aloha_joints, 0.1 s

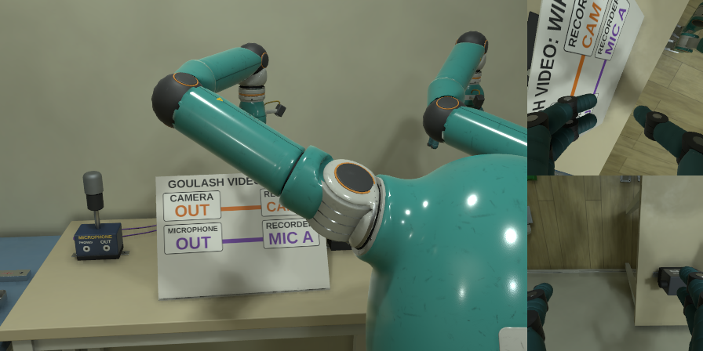R joints 126 -13 92 77 -95 -115 -130, 529 -202 343, 0 0 -100, 0 100 0, 126, tips 0 -75 146, 12 74 147, -12 74 147. L joints 129 86 -99 97 115 -95 53, 454 336 329, 1 0 -100, -95 -30 -1, 37, tips 0 28 145, 12 -27 146, -12 -27 146. Torso joints 462. Base. Camera -732 447 687, 94 -11 -31, -12 -99 -1
[2.254, 1.501, -1.720, 1.692, 2.011, -1.655, 0.919, 0.30, 0.000, 0.028, 0.145, 0.012, -0.027, 0.146, -0.012, -0.027, 0.146, 2.204, -0.233, 1.612, 1.352, -1.654, -2.003, -2.275, 1.00, 0.000, -0.075, 0.146, 0.012, 0.074, 0.147, -0.012, 0.074, 0.147, 0.462, 0.000, 0.000, 0.000]

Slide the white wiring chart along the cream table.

[2.255, 1.501, -1.720, 1.694, 2.011, -1.655, 0.922, 0.30, 0.000, 0.028, 0.146, 0.012, -0.027, 0.146, -0.012, -0.027, 0.146, 2.203, -0.233, 1.612, 1.354, -1.655, -2.003, -2.277, 1.00, 0.000, -0.075, 0.146, 0.012, 0.074, 0.147, -0.012, 0.074, 0.147, 0.462, -0.002, 0.028, -0.039]
